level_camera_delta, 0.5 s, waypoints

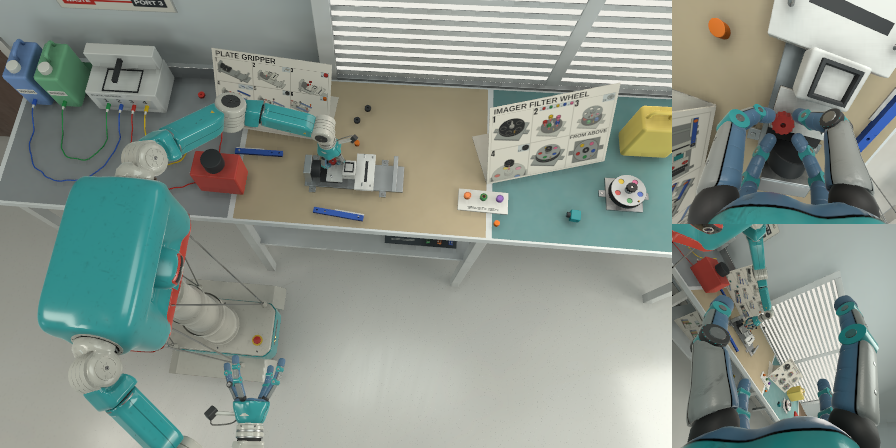R -265 1282 111, 0 7 100, 93 -36 3, 126, tips 0 -73 123, 72 0 123, 0 72 123, -72 0 123. L -116 1737 847, 7 100 -1, 83 -6 -55, 31, tips 0 22 123, 22 0 123, 0 -22 123, -22 0 123. Base. Camera 1814, -6 94 33, 100 6 0

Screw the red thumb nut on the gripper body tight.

R500500500 L500500500491368500501t500500500i500500500m500500500r499500500 B500500500
